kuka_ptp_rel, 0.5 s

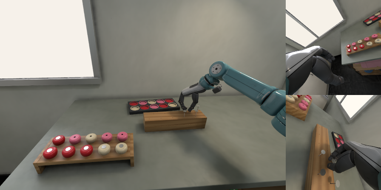R joints 98 75 -70 64 105 -73 -39, 564 -549 85, 0 0 -100, 90 45 0, 7, tips 16 35 124, 24 57 125, 7 58 125. L joints 153 35 -82 111 104 -100 78, 423 115 327, 0 0 -100, -100 0 0, 66, tips 15 -7 124, 21 -87 126, 4 -87 125. Torso joints 172. Base. Head -34 24. Camera 207 -51 417, 76 -50 -41, -55 -83 0

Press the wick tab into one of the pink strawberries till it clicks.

R: PTP_REL {A1 2.74, A2 -0.93, A3 1.24, A4 -1.16, A5 -1.65, A6 -3.52, A7 0.91}
R: GRIP(6.5)
